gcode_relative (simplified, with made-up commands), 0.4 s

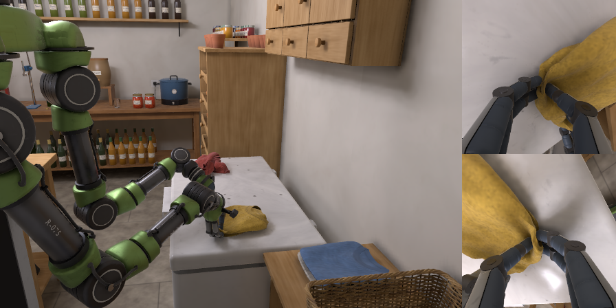R 482 248 869, 16 26 -95, -49 -82 -31, 2, tips 0 -15 146, 12 3 147, -12 6 147. L 470 369 869, 25 -18 -95, 77 -56 31, 3, tips 0 15 147, 12 -4 148, -12 -5 147. Base. Camera 376 -730 1484, 14 94 -32, 99 -14 1

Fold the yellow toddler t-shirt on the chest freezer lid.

T1 G91 G1 X3.7 Y-1.1 Z13.7 A-0.4 B-0.9 C0.0 S0.0
T1 M100 (thumb) 0.0 8.3 -5.9
T1 M100 (index) 0.0 -6.7 -4.3
T1 M100 (middle) 0.0 -6.4 -3.8
T2 G91 G1 X1.7 Y2.1 Z14.3 A0.4 B-0.6 C0.0 S0.0
T2 M100 (thumb) 0.0 -7.7 -6.4
T2 M100 (index) 0.0 6.4 -4.9
T2 M100 (middle) 0.0 5.9 -4.8
